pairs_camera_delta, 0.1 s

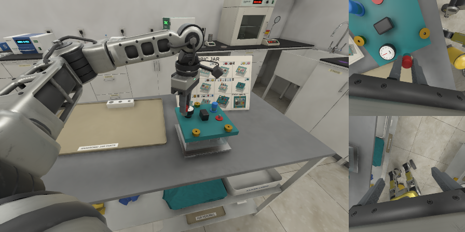R 362 50 90, 0 78 62, 68 45 -58, 110. L 36 -31 458, -1 79 62, -48 54 -69, 22. Base. Camera 455, 0 -78 -62

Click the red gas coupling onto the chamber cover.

R: position x=+0 y=+0 z=-1 rotation rx=+0.0 ry=+0.0 rz=+0.1 | L: position x=+62 y=-12 z=+8 rotation rx=+0.3 ry=+0.3 rz=-0.1 grip=-22 | base forward=+0 left=+0 turn_left=+0.0
